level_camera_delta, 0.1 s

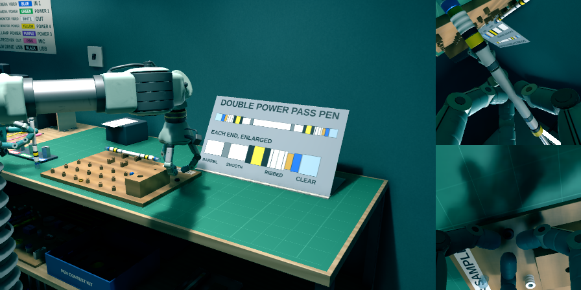R -113 409 1079, 0 100 0, -98 0 -22, 19, tips 0 -18 133, 15 9 133, -14 8 132. L -568 329 1211, 100 -1 1, -1 0 100, 5, tips 0 16 147, 5 -6 143, -6 -6 143. Base. Camera 446, 0 29 96, 100 0 0

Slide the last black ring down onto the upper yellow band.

R498508503t500500499i500500500m500500500 L500503500499500501495t500480489i486511489m515511489 B500500500
